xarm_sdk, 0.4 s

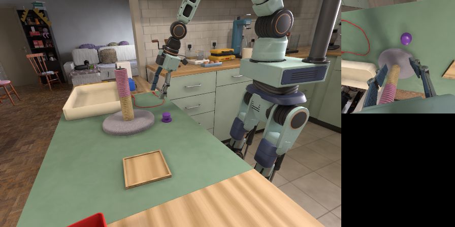R 531 -89 160, 36 -14 -92, -33 91 -27, 75. Base. Camera 627 731 409, -17 -90 -41, -98 21 -5
arm.set_servo_cartesian([531.3, -88.6, 160.3, -163.9, 16.4, -155.6])
arm.set_gripper_position(461)
base.move(0.0, 0.0, 0.0)

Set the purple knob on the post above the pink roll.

arm.set_servo_cartesian([504.0, -83.5, 114.0, -172.5, 6.1, -145.7])
